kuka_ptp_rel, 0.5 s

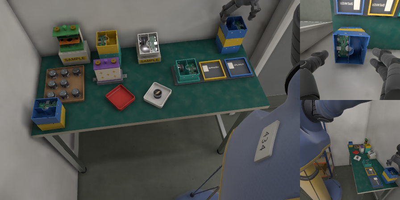R joints 67 125 -105 111 -48 -7 53, 144 -894 196, 6 -15 -99, 93 37 1, 112, tips 0 -68 177, 15 66 178, -15 67 178. Torso joints 894. Base. Camera 286 126 980, 15 -50 -85, -96 -27 -1

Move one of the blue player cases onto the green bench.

PTP_REL {A1 1.33, A2 -2.51, A3 -4.80, A4 -1.67, A5 3.10, A6 -1.88, A7 0.31}
GRIP(112.7)
SET_torso({t1 -1.2})
